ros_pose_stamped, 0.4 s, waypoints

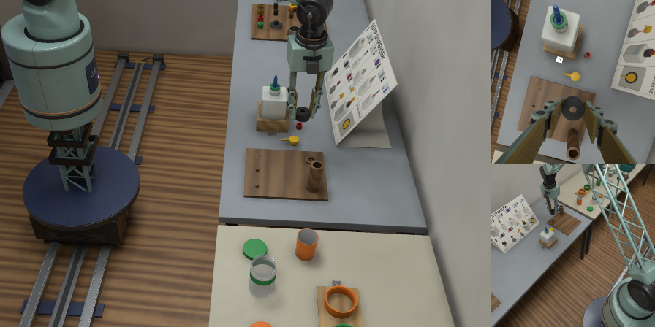R 873 -291 936, 2 -1 -100, 99 14 1, 46. Camera 703 -1637 1946, 0 73 -68, 100 4 4
pose: {position: {x: 0.8727, y: -0.2911, z: 0.9357}, orientation: {x: 0.655, y: 0.756, z: 0.001, w: 0.010}}
gripper: {position: 0.0456}

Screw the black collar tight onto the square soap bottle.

pose: {position: {x: 0.8172, y: -0.1715, z: 0.9898}, orientation: {x: 0.449, y: 0.893, z: 0.003, w: 0.001}}
gripper: {position: 0.0399}
